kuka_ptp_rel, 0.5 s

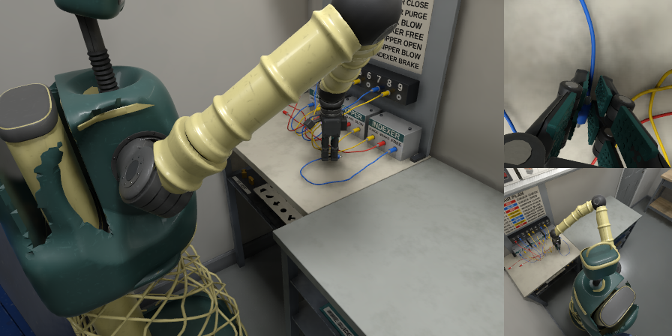R joints 132 22 39 116 -60 -50 98, 648 -74 907, 0 0 -100, 56 83 0, 12. Torso joints 578. Base. Camera -24 -911 1585, 35 75 -56, 88 -47 -9

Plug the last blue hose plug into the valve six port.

PTP_REL {A1 3.31, A2 2.92, A3 8.75, A4 -1.73, A5 4.14, A6 -10.92, A7 -20.16}
GRIP(0.0)
